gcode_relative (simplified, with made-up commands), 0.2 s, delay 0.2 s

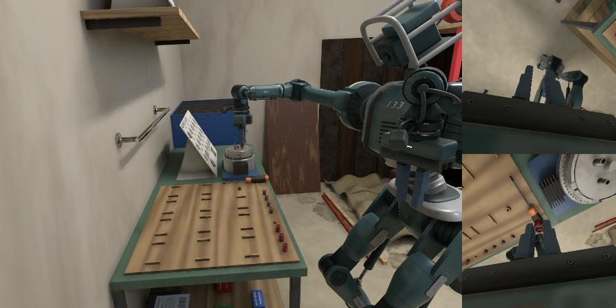R 475 -406 192, 0 1 -100, -41 -91 0, 15. L 298 361 266, -1 0 -100, 30 -95 0, 21. Base. Camera 703 823 536, -13 -94 -30, -99 16 -5

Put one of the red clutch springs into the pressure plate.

T1 G91 G1 X4.1 Y-50.3 Z-0.6 A0.1 B-0.4 C-1.5 S9.2
